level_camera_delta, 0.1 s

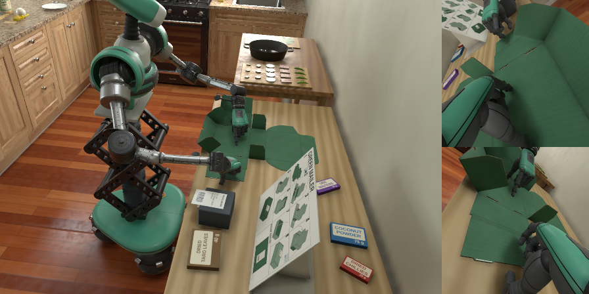R 74 927 1115, 9 98 16, 45 -18 88, 33, tips 16 14 109, 15 80 111, 6 44 74, -10 40 66, -21 39 59. L 117 923 1413, 1 100 0, -9 0 100, 72, tips 15 13 123, 15 -106 124, 6 -43 74, -10 -40 66, -21 -39 59. Base. Camera 935, 3 57 82, 100 -5 0

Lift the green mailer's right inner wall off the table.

R503513500500500500501t501500500i499500500m500500500r500500500l500500500 L500515502501500501485t498485503i501505502m500500500r500500500l500500500 B500500500
